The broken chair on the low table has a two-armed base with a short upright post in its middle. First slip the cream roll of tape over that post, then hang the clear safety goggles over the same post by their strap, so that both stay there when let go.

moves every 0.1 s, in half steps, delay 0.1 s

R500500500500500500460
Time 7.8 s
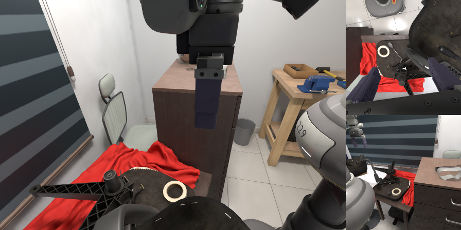C532 R514535309500600500477500403094e579423319

R501506515500500500460
R500518535500500500460
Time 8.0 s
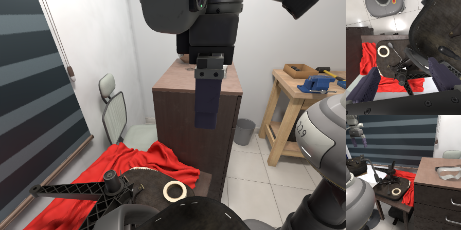C532 R514536309500600500477500403094e579423319

R499534565500502500500
R499550590500504500466
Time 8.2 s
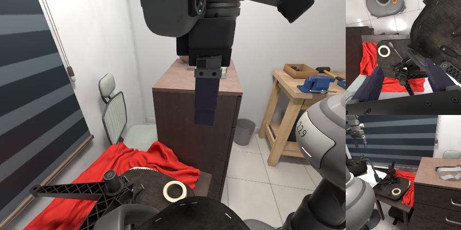C532 R514537312500600500477500403069e578423320

R498560604500514500500
R498568611500524500500
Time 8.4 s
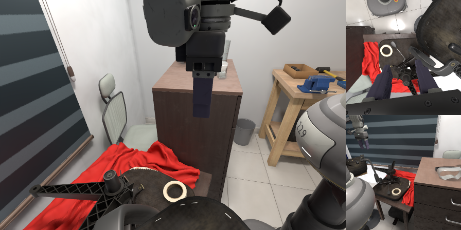C532 R514540317500600500477500403046e576424322

R497574608500536500500
R497578608500542500500
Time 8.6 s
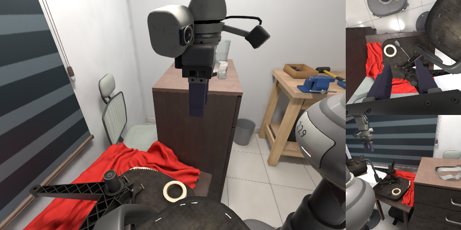C532 R513547329500600500469500405045e572426325

R494584603502546500500
R493588599502546500500
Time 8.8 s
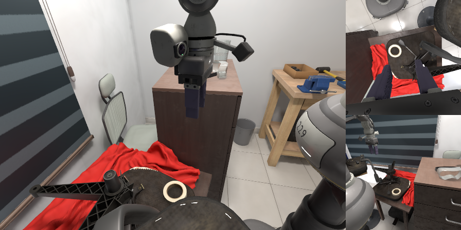C532 R513554338501600499457500409045e567429328

R493594591501546502500
R492600584501546502500
